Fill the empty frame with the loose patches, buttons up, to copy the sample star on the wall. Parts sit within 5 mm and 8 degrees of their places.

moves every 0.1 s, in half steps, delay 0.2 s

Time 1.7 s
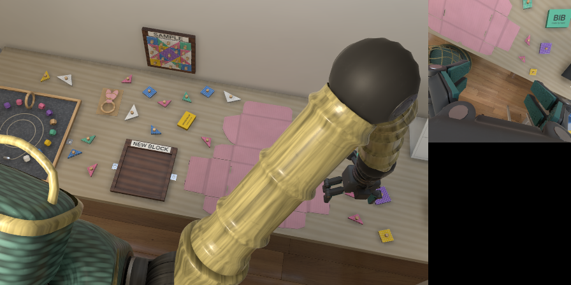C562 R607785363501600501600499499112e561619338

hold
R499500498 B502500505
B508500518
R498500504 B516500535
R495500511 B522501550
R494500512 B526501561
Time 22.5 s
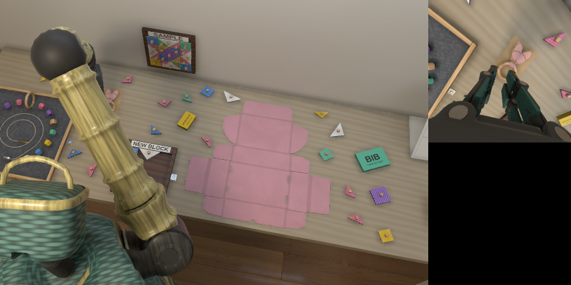C562 R397840483501600500593499537022e424694406

R397502576501410502500
R399502572500412503500e500574554
R400508571500414503500
R408518567502420503500
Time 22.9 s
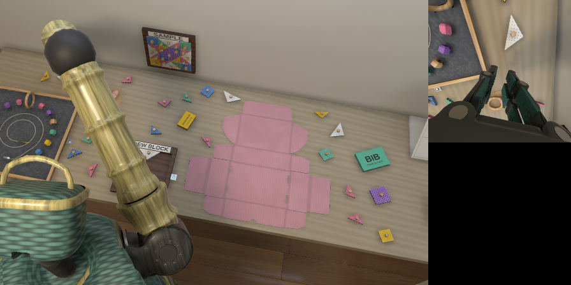C562 R375840499501600500550500587022e424708418

R429534552502440503500
R452546535501460502500
R474546519501480502500
R492536506
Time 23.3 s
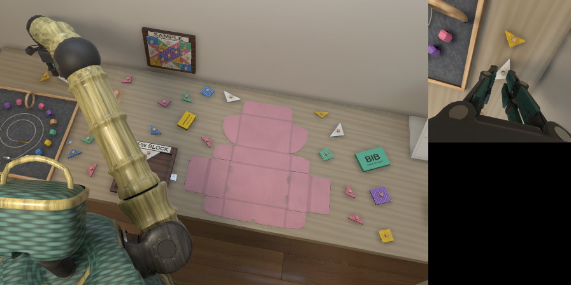C562 R359846510501600500506500600022e421727427

R500520500
R502506499501500502500
hold
hold
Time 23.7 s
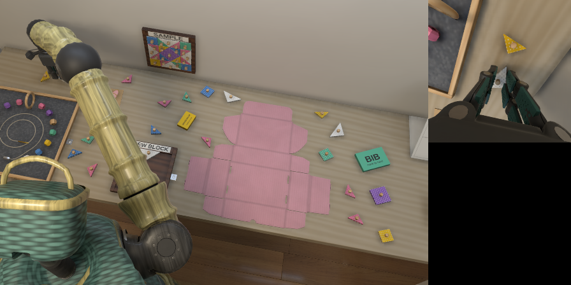C562 R358851511500600500503500600022e421731429

R497514500
R497526500
R498530501
R500520500500500500485
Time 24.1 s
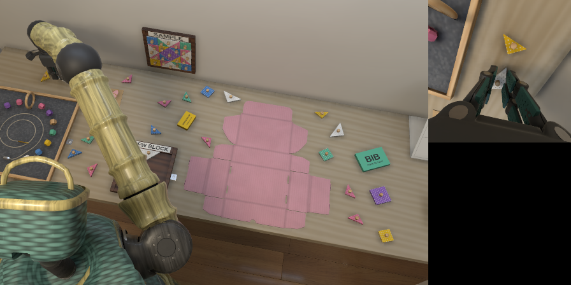C562 R358854511499600501503499600022e420733429

R502508499
R502500499
hold
hold
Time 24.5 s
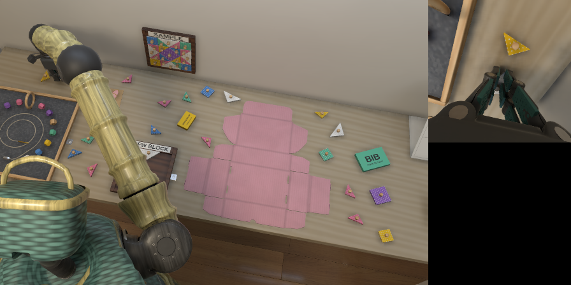C562 R358857511499600501503499600011e420735430

hold
hold
R502478499
R504454495500502500500
R518432474500508500500
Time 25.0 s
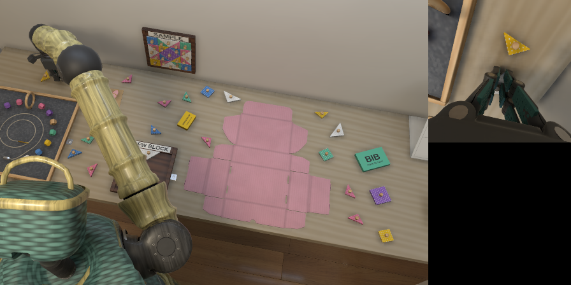C562 R358856511499600501503499600011e421734430

R538428450498516501500
R557442429498526501500
R569468412500532500500
R573490404499534498500
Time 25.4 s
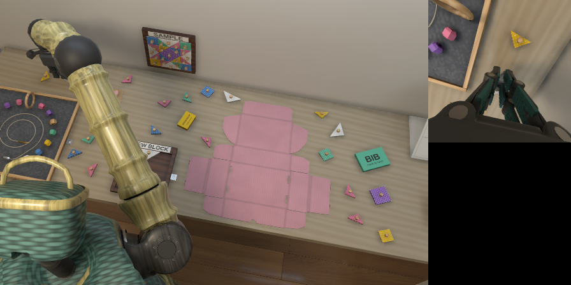C562 R366842502498600501515499599011e425715423

R572498402497536500500
R575500403497536500500
R578500403499536498500
R577500402498538497500
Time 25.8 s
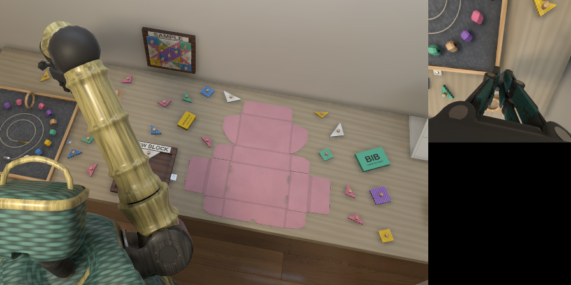C562 R381841482498600502540499592011e429696411

R575500400496538498500e503446446
R577500402497536500500
R578500403499536498500
R578500400499538498500
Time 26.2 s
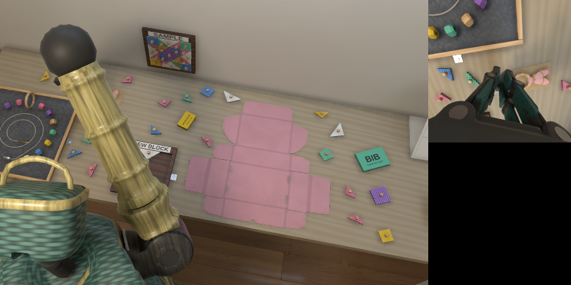C562 R398841461499600501563500578011e431684400

R578500400499536498500
R578502400499536498500
R577502402497536500500
R575508403497534500500
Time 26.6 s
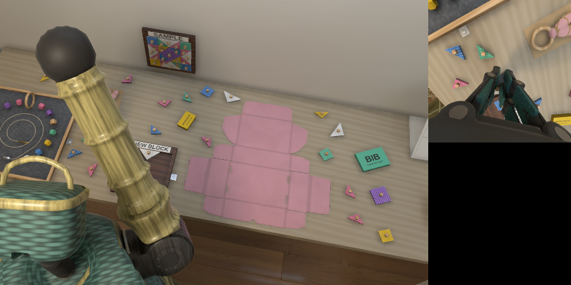C562 R415841440500600502582499558011e435675390

R570516409499532498500
R555534430499524498500
R537546453499516498500
R518546477
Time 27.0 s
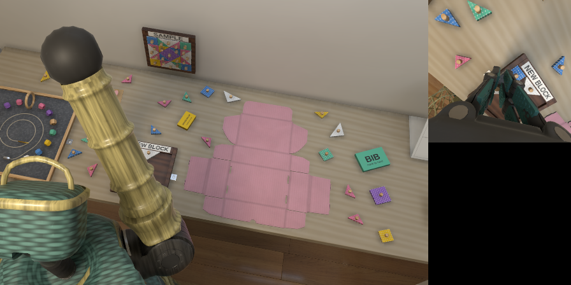C562 R429845421500600501592500538011e439672388

R505536494
R500518497500500500500
hold
hold
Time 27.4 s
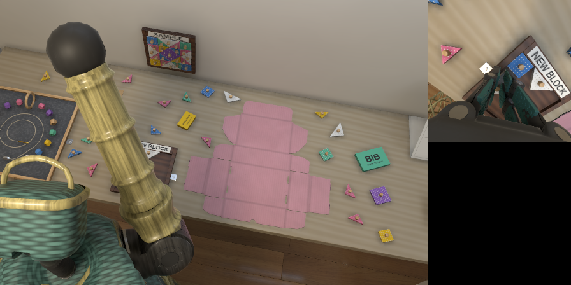C562 R432852418500600501594499535011e438677395

R500500500
hold
R500508500
R500516500
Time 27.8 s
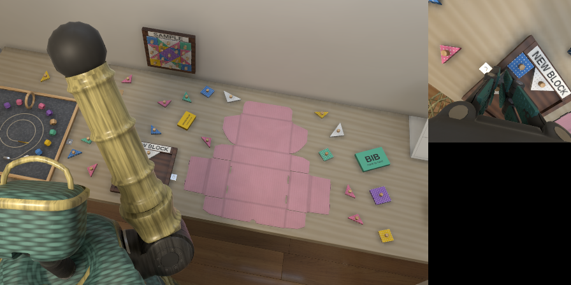C562 R432852418500600501594499535011e439677395

R498516501
R498510504
R498504504500502500500
R497502502
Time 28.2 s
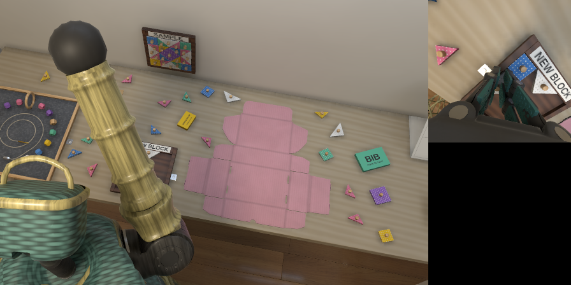C562 R432855419500600501594499535011e438679398

hold
hold
R500502500
hold
R500502500500500500510
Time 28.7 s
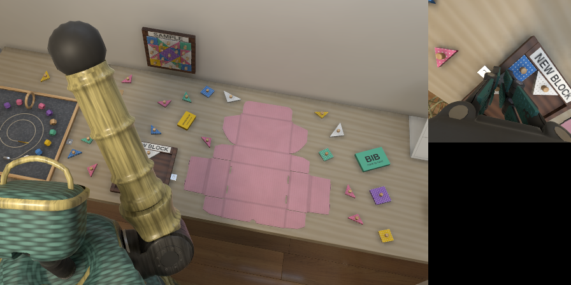C562 R431856419500600501594499534011e438679398

R500502500500500500505
hold
hold
R500494500
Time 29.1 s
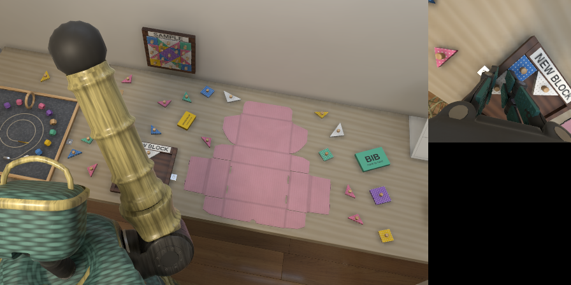C562 R431856419500600500594500534016e438680399

R498474501
R499454508500498500506
R496436535504492502500
R492432568507488502500
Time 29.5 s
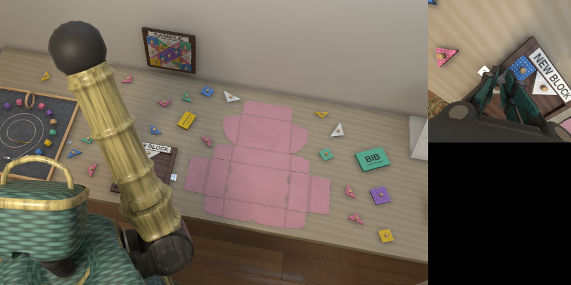C562 R431852420500600500594500534016e439676394

R489450597508482504500
R486476617512476506500
R486494627513472508500
R487498624513472508500
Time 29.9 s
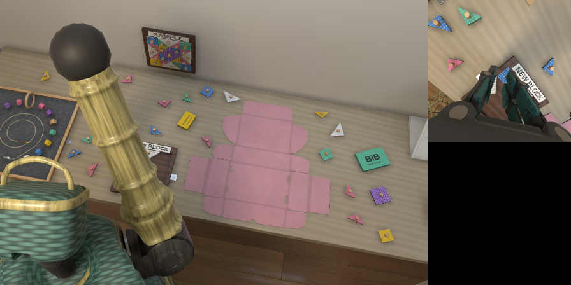C562 R429840436497600506590500544022e446671392

R488498623513472508500
R488498623514472509500
R488500625514472512500
R489502624513474511500e570544565
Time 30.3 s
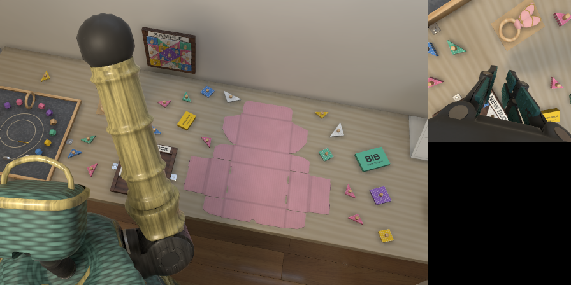C562 R427840462490599513578500562022e458678405

R489500624513474511500e572552564
R487500624512472513500e580560565
R488504623511472515500e584570567
R492512618509474513500e580578568
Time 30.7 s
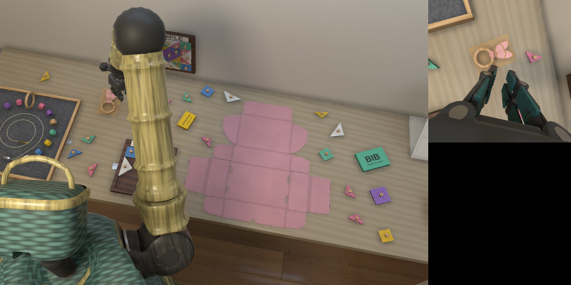C562 R424839489479596518564500577022e474689419

R494528596507482510500
R494542569506488508500
R493542535
R497536510
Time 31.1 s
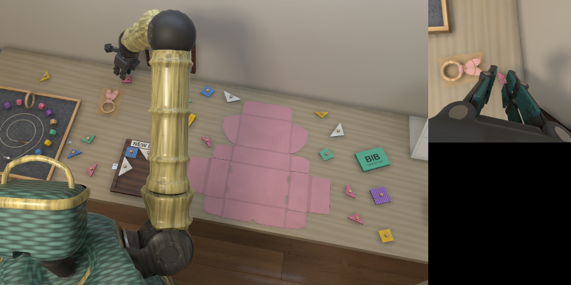C562 R423843512469593518551500586022e486705431

R496520498503500500500
hold
hold
hold
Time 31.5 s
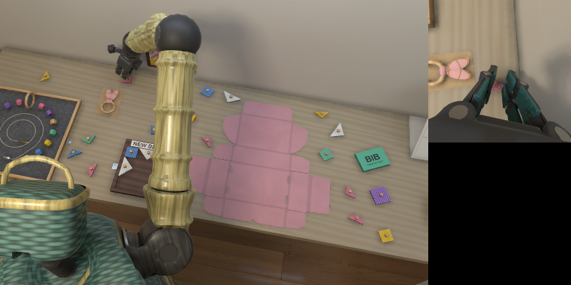C562 R422850515467593519549500587022e486709434

R498514501
R497528500
R497528500
R500518500500500500485
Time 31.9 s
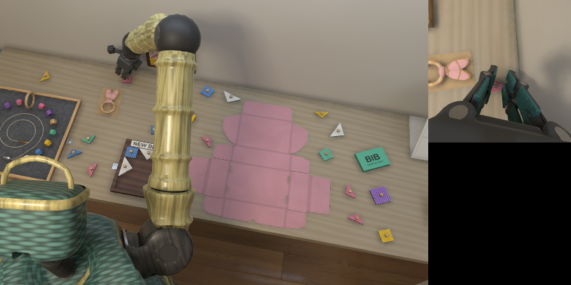C562 R422851515467592519550499587022e486711435

R502508499
hold
hold
R500478497
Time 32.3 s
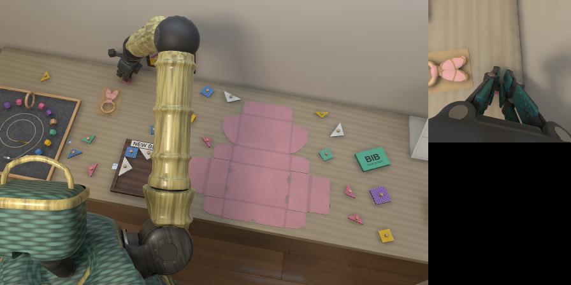C562 R422855515467592519550500587011e486712436

R501454492500498500500
R504432465500488500500
R508430430500476500500
R514450401498462501500
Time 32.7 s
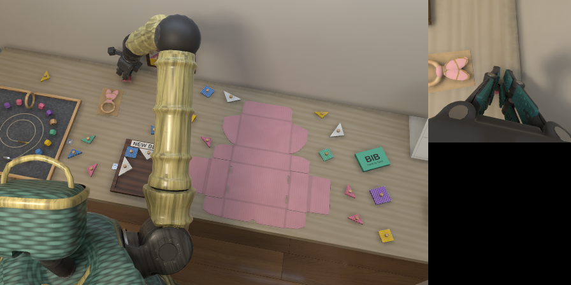C562 R423849513467592519548500588011e489706432

R517476381497452500500
R518492373497446500500
R516498369497444500500
R517500368497444500500
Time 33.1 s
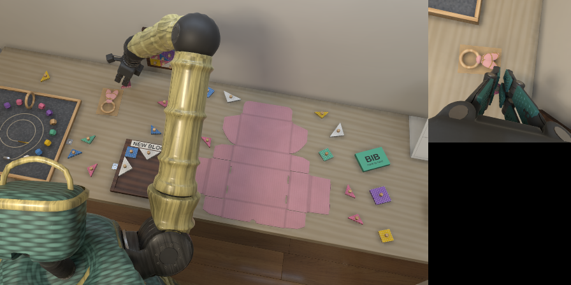C562 R426840492463592509521499598011e504698424

R519500370497444500500
R519500370498444501500
R519500370500444500500
R519500370499442498500
